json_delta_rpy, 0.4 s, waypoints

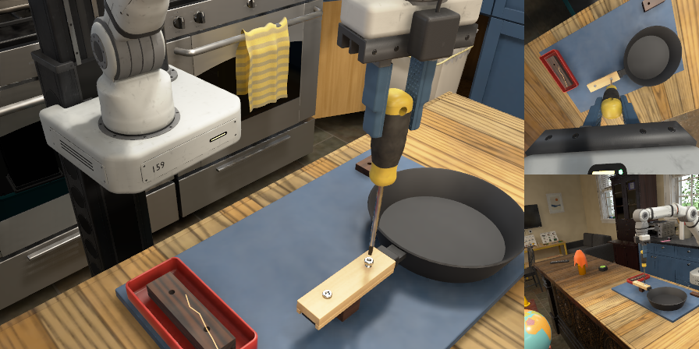R 679 -99 260, 0 0 -100, 42 91 0, 31. Camera 896 -503 508, -57 59 -58, 72 70 0

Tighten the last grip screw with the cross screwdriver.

{"arm": {"position": {"x": 0.0, "y": 0.0, "z": -2.0}, "rotation": {"roll": 0.1, "pitch": 0.0, "yaw": -0.1}, "grip": 0.20}}
